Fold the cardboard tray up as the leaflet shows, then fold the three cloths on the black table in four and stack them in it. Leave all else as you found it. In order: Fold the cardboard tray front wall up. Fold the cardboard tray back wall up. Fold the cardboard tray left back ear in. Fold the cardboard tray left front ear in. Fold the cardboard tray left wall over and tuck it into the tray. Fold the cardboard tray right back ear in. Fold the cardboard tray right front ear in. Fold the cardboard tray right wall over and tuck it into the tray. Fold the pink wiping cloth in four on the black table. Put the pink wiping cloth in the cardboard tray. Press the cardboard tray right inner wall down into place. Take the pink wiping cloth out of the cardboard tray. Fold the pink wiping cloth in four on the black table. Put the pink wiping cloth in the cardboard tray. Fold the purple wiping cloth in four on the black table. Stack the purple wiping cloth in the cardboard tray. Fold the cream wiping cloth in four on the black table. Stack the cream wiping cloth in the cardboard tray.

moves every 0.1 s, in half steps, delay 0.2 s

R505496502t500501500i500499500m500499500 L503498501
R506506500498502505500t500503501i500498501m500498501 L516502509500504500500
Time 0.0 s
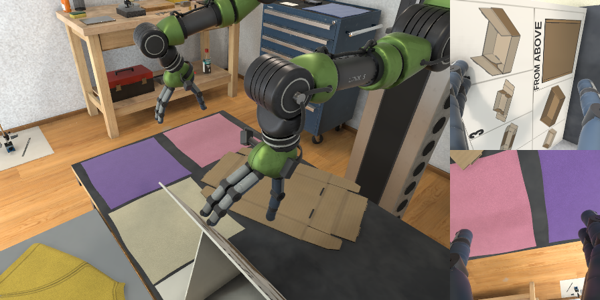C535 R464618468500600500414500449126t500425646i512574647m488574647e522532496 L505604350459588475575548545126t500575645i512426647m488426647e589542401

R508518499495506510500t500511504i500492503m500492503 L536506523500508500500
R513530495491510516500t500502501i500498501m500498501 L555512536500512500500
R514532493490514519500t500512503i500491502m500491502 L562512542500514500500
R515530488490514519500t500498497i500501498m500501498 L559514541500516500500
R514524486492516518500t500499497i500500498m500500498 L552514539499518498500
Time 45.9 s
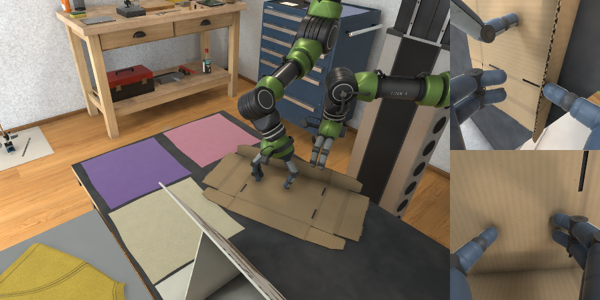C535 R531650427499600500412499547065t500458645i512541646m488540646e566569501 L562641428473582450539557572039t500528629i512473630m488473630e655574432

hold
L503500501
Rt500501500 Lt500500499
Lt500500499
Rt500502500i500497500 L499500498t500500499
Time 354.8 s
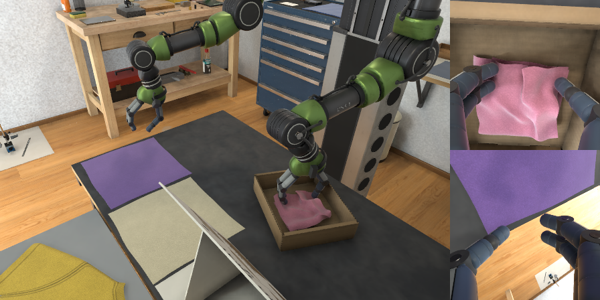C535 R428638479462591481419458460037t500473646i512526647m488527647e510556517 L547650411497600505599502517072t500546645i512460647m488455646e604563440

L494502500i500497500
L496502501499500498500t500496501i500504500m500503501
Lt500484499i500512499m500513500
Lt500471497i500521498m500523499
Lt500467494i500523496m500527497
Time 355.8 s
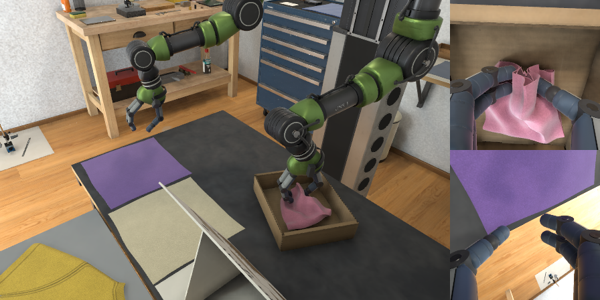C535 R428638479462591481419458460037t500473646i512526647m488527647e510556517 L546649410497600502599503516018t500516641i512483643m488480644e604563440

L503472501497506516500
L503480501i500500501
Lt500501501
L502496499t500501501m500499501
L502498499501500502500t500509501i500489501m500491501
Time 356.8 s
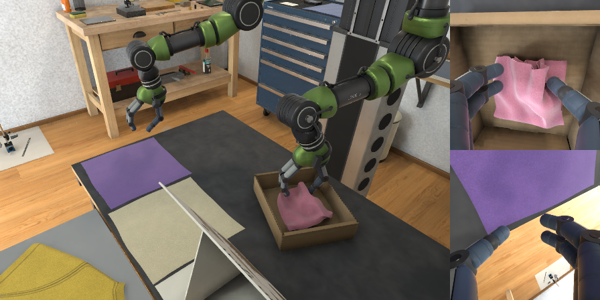C535 R428638479462591481419458460037t500473646i512526647m488527647e510556517 L546644410486599499598514512060t500540646i512463647m488462647e612563444

hold
R506494498500504500500 L503496501498504501500t500499500i500501500m500501500
R514482493500512500500 L504486501497510503500i500501500
R525470487500518500500 L506478500498516507500t500498500i500502500m500502500
R531464480500522500500 L508474499499518509500t500489499i500509500m500509500
R537464478500522500500 L510474499497518510500t500498500i500501500m500501500
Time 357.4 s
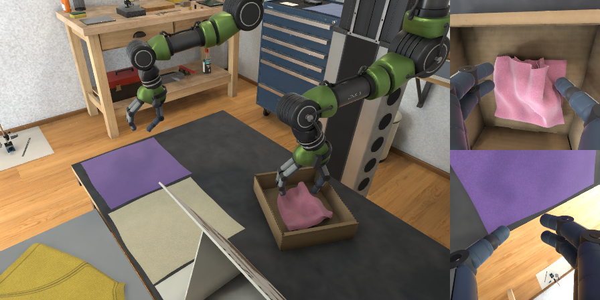C535 R429637478462591482418458462037t500473646i512526647m488527647e511556517 L546643410485599498598515510073t500546645i512456646m488455647e613563444

R540466475500524500500 L510476499497520510500t500489499i500509499m500509499
R543468472500524500500 L509478501496520508500t500501500i500501500m500501500
R546472469500524500500 L507482502496520508500
R549476465500522500500 L507486502496524508500t500502500i500500501m500500501
R551482465500522500500 L507490502496530508500m500501500
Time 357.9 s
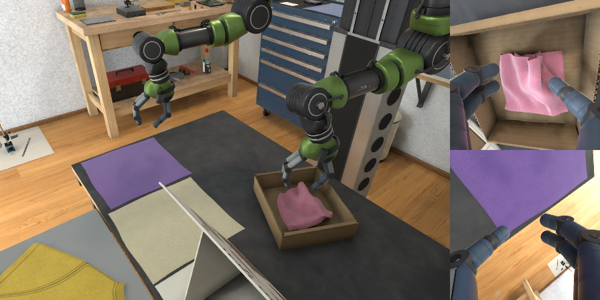C535 R436630474459591489412458477037t500473646i512526647m488527647e517558518 L547638410479598500598521496057t500537645i512463646m488463646e619561447

R556486461500526500500m500499500 L510494503496538506500t500498500i500502500m500502500
R559488458501532497500 L510494505498542505500t500490499i500507499m500507499
R565490451501538496500 L510494505498544505500t500499501i500501500m500501500
R572492447502542495500 L510494505498544505500t500490499i500508499m500508499
R578492438502542495500t500501500i500499500 L510494505495544504500t500500501i500501500m500501500
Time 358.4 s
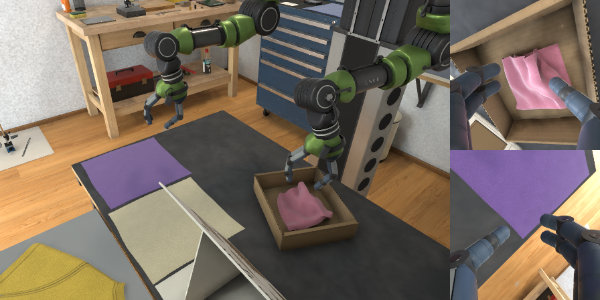C535 R447626465458591498409458493037t500473646i512526647m488526647e523560517 L549636411474597503593525473056t500537645i512464647m488464647e624560449

R585492434502542495500 L511496507495544504500t500495500i500504500m500504500
R589492428502542495500 L511496507495544504500t500501501i500500501m500500501
R595494426502544495500 L511496507496544506500
R597494425502544495500 L511496507496544506500t500498500i500501500m500501500
R597496427502544495500 L513496506496544506500t500499500i500502500m500502500
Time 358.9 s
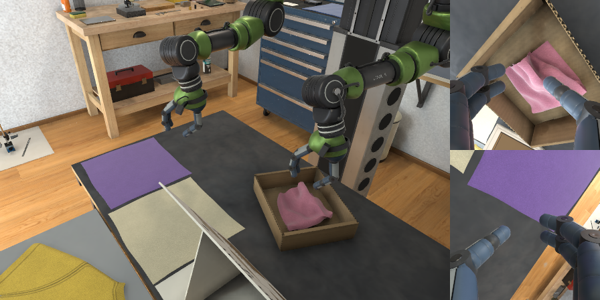C535 R464624452463592512410461521035t500473646i512526647m488526647e526560513 L550635412474596509578527443045t500531645i512469646m488469647e629558451

R595496428502544495500m500499500 L511496507496544506500t500498499
R594496430502544495500 L511496507496544506500t500492498i500506499m500506499
R592496435502542493500 L509498507497544503500t500499500i500501500m500501500
R587496441502542493500 L508498506497542503500t500492498i500507498m500507498
R582498450500542494500 L508498506495542504500t500500501i500502500m500502500
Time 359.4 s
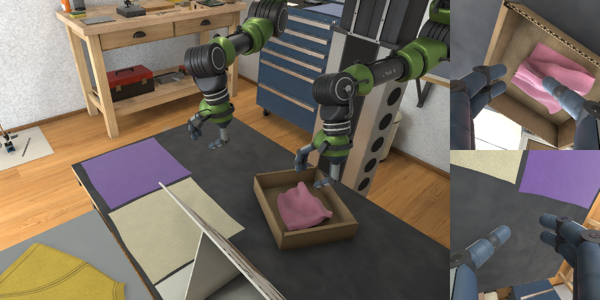C535 R485624437472592526421463548035t500473646i512525647m488525647e529558506 L553634413474595516554528420040t500528645i512471647m488471647e634556454

R579498453498540494500 L506498504496544506500t500495499i500504499m500505499
R581502458497536492500 L506498504496538506500t500502501i500500501m500500501
R583502460497534492500 Lt500502501
R584504462495534493500 L504500505
R584508462495534493500 L502502506
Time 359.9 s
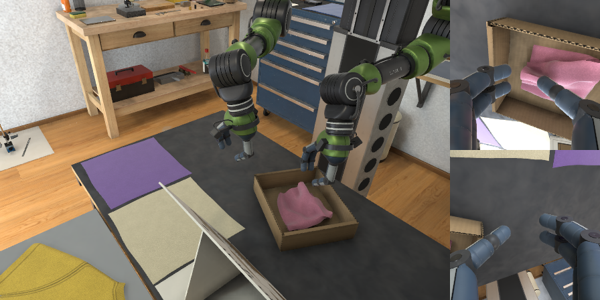C535 R503623425486593533437465570035t500473646i512525647m488525647e531556499 L554634414477595521525527407030t500523644i512476646m488476646e637554457

R581510465495534493500 L502504506
R578510468497534492500 L502504506501500502500
R572512474497534492500 L502506506
R564512477495534493500 L503506508
R553514483495534493500 L503506508
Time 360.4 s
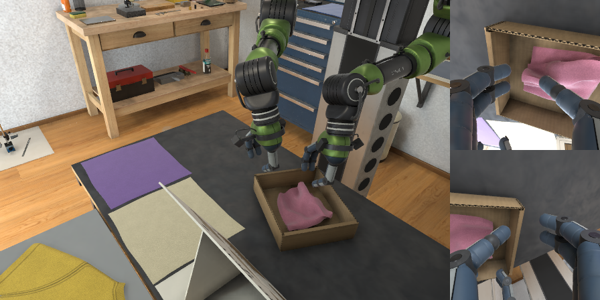C535 R521625417499594533456470584035t500473646i512525647m488525647e535555496 L554635414477595521521526406034t500526646i512475647m488475647e638554457

R541514490495532493500 L500506506
R526516495495528493500 L499506504
R517518500 L499506504499500503500
R510520503 L501506504
R508522504500502500500 L501508504
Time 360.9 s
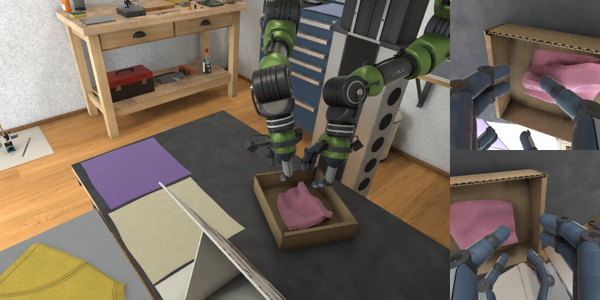C535 R532628412512595530476473593035t500473646i512525647m488525647e537556496 L555636415477595522521527406034t500526646i512475647m488475647e638554457

R506524504 L501508502
R505526502 L501508502
R503530503 L501508502
R503532501 L501508502
R501528502 L501508502
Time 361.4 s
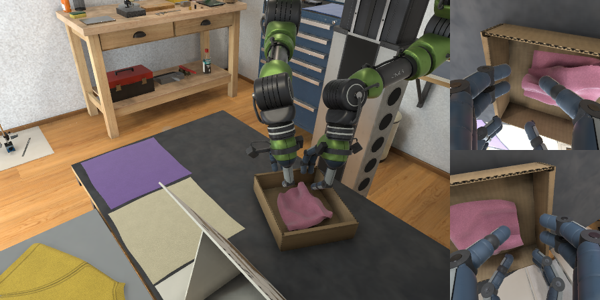C535 R534634413513595529479474594035t500473646i512525647m488525647e538555495 L555638415476595521520527406034t500526646i512475647m488475647e638554457

R501516502
hold
hold
hold
hold
